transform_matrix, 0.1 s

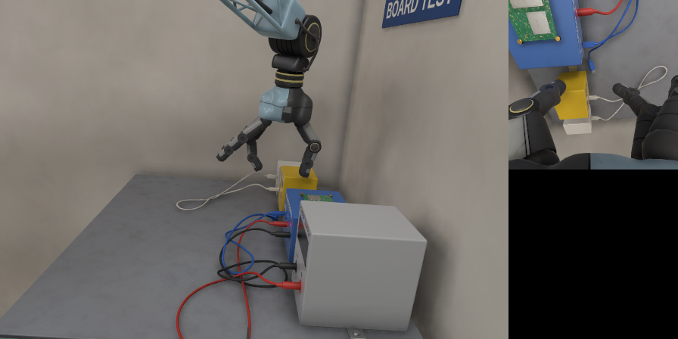R 938 -81 139, 2 8 -100, -77 64 3, 82, tips 0 -60 176, 30 125 157, 0 45 178, -30 124 157. Camera 413 -744 378, 55 79 -29, 83 -55 7
matrix: -0.638 -0.770 0.020 0.938 -0.767 0.638 0.077 -0.081 -0.072 0.034 -0.997 0.139; gripper: 0.082; thumb: 0.000 -0.060 0.176; index: 0.030 0.125 0.157; middle: 0.000 0.045 0.178; ring: -0.030 0.124 0.157

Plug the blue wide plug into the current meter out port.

matrix: -0.590 -0.807 0.015 0.939 -0.804 0.589 0.078 -0.081 -0.072 0.034 -0.997 0.125; gripper: 0.063; thumb: 0.000 -0.050 0.176; index: 0.030 0.124 0.157; middle: 0.000 0.033 0.178
